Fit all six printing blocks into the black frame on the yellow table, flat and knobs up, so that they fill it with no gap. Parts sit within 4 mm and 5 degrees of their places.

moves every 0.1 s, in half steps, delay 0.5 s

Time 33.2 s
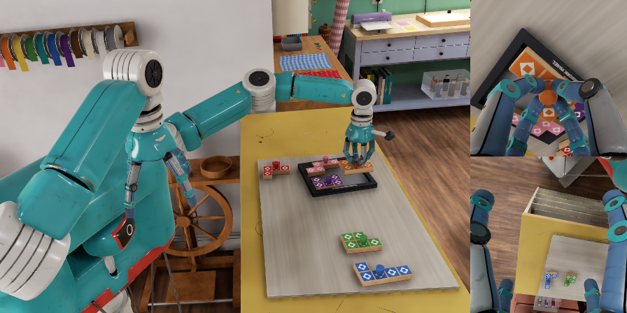C531 R457599394499600501558500582126t500427623i572500623m500572623r428500623e425579340 L580665511499600499509499400013t500513623i513500623m500487622r487500623e508606518

hold
hold
hold
hold
L497500499502500499500
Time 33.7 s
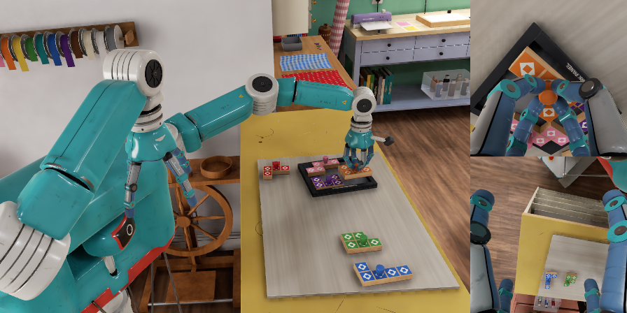C531 R457599394499600501558500582126t500427623i572500623m500572623r428500623e425579340 L580672513499600499511499401013t500513623i513500623m500487622r487500623e509608518

L497502499502502499500
L497504499502502499500
L497508499
L496508500
L494506500
L494506500
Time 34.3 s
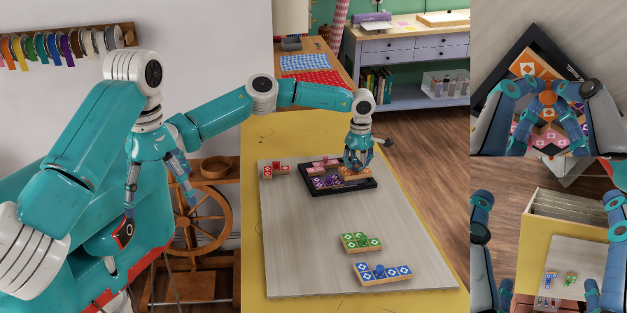C531 R457599394499600501558500582126t500427623i572500623m500572623r428500623e425579340 L580673513499600500511500401013t500513623i513500623m500487622r487500623e509609519

L496506501
L500506500
L501508497e503498492
L500508496
L499506496i478501486m501520488r522501486
